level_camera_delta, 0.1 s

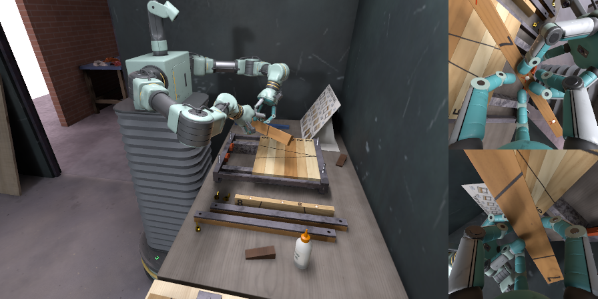R 133 429 1042, 59 54 60, -80 41 43, 41, tips 0 -25 144, 35 21 147, -20 3 143. L 145 429 1059, -41 80 -44, -55 -60 -59, 36, tips 0 32 147, 19 -13 144, -19 -14 145. Base. Camera 663, -1 48 88, 100 3 0

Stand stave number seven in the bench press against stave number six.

R500499500500500500485t500507497i473483490m513501495 L500500500500500500507t500498500i505498502m493499501 B500500500
